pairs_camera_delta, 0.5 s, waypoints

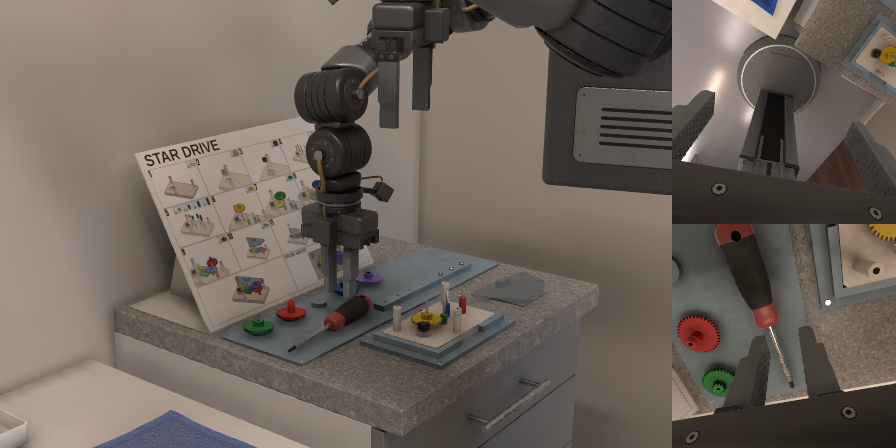R 6 93 1488, 1 96 28, 78 17 -60, 26. L 80 -133 1141, 0 96 29, 37 -27 89, 110. Camera 593, 0 -96 -29

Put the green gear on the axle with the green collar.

R: position x=-124 y=+33 z=+17 rotation rx=+0.1 ry=-0.1 rz=+0.3 | L: position x=+0 y=+0 z=+0
